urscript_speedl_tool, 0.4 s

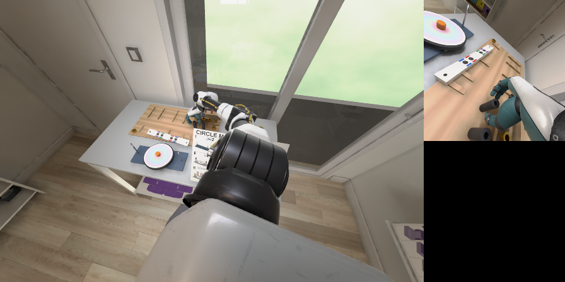R -116 681 658, 0 100 0, -98 0 22, 40, tips 15 20 124, 24 75 125, 6 75 126, -10 40 66, -21 39 59. Base. Head -67 53. Camera 1549, 0 80 60, 100 0 0

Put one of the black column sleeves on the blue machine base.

speedl(in_tool([0.000, 0.000, 0.000, 0.00, 0.00, 0.00]), a=5)
rq_move(218)
set_thumb([0.000, 0.035, 0.000])
set_index([-0.002, -0.034, 0.000])
set_middle([0.000, -0.041, -0.001])
set_ring([0.000, 0.000, 0.000])
set_little([0.000, 0.000, 0.000])
set_base([0.000, 0.000, 0.000])
set_head([0.00, 0.00])
